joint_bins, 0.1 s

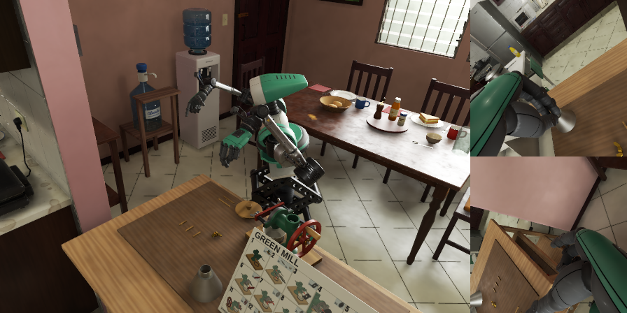R joints 81 68 -43 115 111 -62 96, 500 -112 270, -12 96 -23, 80 -4 -60, 71, tips 15 -12 123, 17 105 124, 6 43 79, -10 40 66, -21 39 59. L joints 95 113 -30 110 76 -100 36, 311 579 369, 16 18 -97, -66 -71 -24, 0, tips 15 -43 124, 23 -52 125, 7 -51 125, -10 -41 60, -21 -40 54. Torso joints 158. Base. Camera 301 1606 1026, -2 -85 -52, -100 0 4

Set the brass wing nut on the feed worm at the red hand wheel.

128 128 128 128 128 128 128 191 128 128 128 128 128 128 128 128 128 128 128 128 128 128 128 128 128 128 128 128 128 128 0 128 128 128 128 128 128 128 128 128 128 128 128 128 128 128 128 128 128 128
